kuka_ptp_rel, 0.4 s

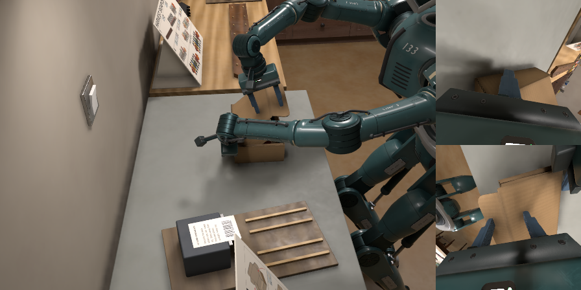R joints 106 -3 -110 51 129 -96 -40, 490 24 160, -31 -1 -95, 95 1 -31, 62. L joints 85 20 -102 50 133 -59 17, 615 52 42, 3 -64 -77, 1 -77 64, 0. Torso joints 343. Base. Camera 606 1173 927, 3 -78 -62, -100 0 -5

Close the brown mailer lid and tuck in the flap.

R: PTP_REL {A1 6.60, A2 6.37, A3 -3.43, A4 21.61, A5 -7.55, A6 17.77, A7 10.65}
R: GRIP(52.3)
L: PTP_REL {A1 -0.03, A2 0.00, A3 0.01, A4 0.08, A5 -0.04, A6 0.07, A7 0.07}
L: GRIP(0.2)
